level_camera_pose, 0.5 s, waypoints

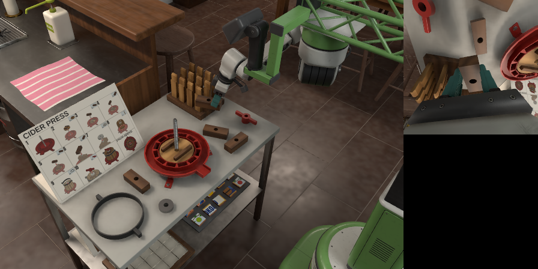R 61 1012 1275, -27 96 9, -31 0 -95, 41. Base. Camera 1172, 0 69 72, 100 0 0
R515753569473596509469500405041 B500500500

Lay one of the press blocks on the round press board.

R496728553472596495518500402031
